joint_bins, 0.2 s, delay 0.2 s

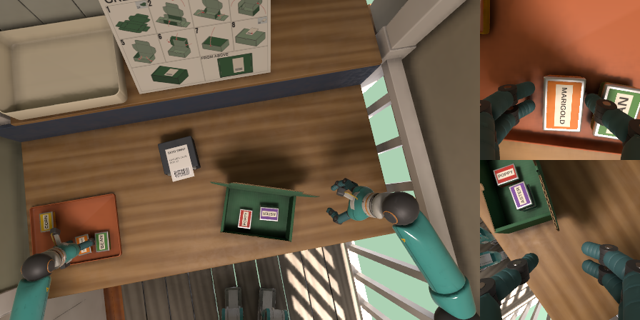R joints 105 61 -65 73 -76 86 -123, 617 -192 216, 8 29 -95, 94 -35 -3, 49, tips 0 -33 146, 12 32 147, -12 33 147. L joints 47 98 -48 76 -78 61 -80, 452 628 29, 13 5 -99, 28 -96 -1, 56, tips 0 37 145, 12 -36 146, -12 -36 147. Torso joints 422. Base. Camera 601 95 1089, 14 -1 -99, 2 -100 1

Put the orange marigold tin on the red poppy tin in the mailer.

128 128 128 128 128 128 128 100 128 128 128 128 128 128 128 128 128 128 128 128 128 128 128 128 103 128 125 128 128 132 128 128 131 128 128 128 128 128
